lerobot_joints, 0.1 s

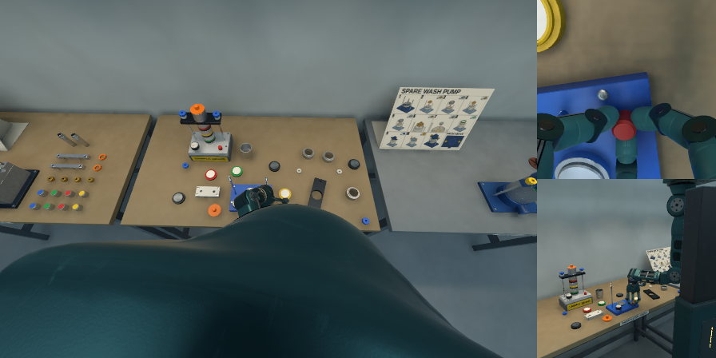R joints -36 -6 95 -39 -68 -110, 367 124 36, 7 0 -100, -91 41 -6, 13, tips 0 -16 151, 11 7 151, -13 7 151. Torso joints 811. Base. Camera 89 18 885, 43 13 -89, 29 -96 0
{"j1.pos": -36.3, "j2.pos": -6.4, "j3.pos": 95.1, "j4.pos": -39.3, "j5.pos": -68.1, "j6.pos": -110.3, "grip.pos": 9, "thumb_x.pos": 0.0, "thumb_y.pos": -16.1, "thumb_z.pos": 151.3, "index_x.pos": 11.4, "index_y.pos": 6.6, "index_z.pos": 150.8, "middle_x.pos": -12.6, "middle_y.pos": 7.2, "middle_z.pos": 151.3, "t1.pos": 811.1, "forward.pos": 0.0, "left.pos": 0.0, "turn_left.pos": 0.0}

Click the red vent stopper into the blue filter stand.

{"j1.pos": -36.3, "j2.pos": -6.3, "j3.pos": 94.6, "j4.pos": -39.3, "j5.pos": -67.9, "j6.pos": -110.1, "grip.pos": 17, "thumb_x.pos": 0.0, "thumb_y.pos": 12.8, "thumb_z.pos": 133.3, "index_x.pos": -20.5, "index_y.pos": -13.4, "index_z.pos": 123.8, "middle_x.pos": 20.9, "middle_y.pos": -13.2, "middle_z.pos": 121.9, "t1.pos": 810.8, "forward.pos": 0.0, "left.pos": 0.0, "turn_left.pos": 0.0}
